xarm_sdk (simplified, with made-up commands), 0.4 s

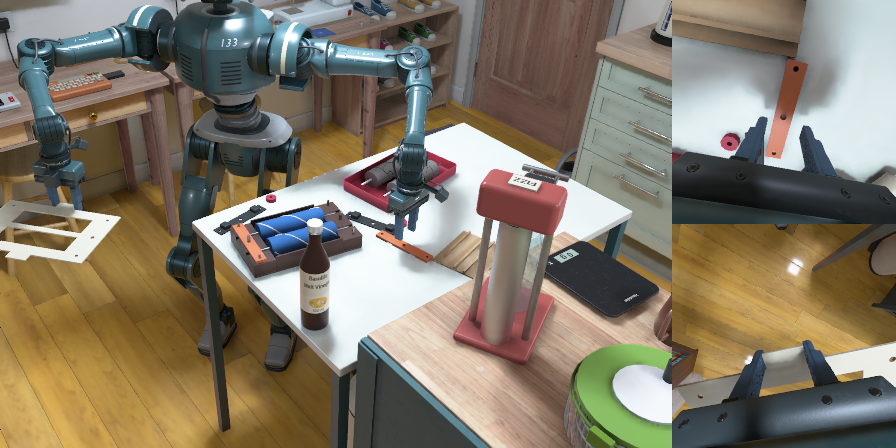R 546 -210 109, 1 1 -100, -5 100 1, 49. L 317 598 54, 1 -1 -100, 91 -42 1, 44. Base. Camera 1785 827 1099, -79 -22 -57, -28 96 2
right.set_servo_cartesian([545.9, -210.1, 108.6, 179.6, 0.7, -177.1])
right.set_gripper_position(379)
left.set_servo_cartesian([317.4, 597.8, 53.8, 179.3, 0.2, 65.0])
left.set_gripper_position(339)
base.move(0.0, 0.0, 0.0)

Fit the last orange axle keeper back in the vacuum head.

right.set_servo_cartesian([546.0, -210.0, 109.1, 179.6, 0.9, -177.1])
right.set_gripper_position(302)
left.set_servo_cartesian([316.5, 598.0, 17.4, 179.2, -0.4, 64.5])
base.move(-0.1, 0.1, 0.0)
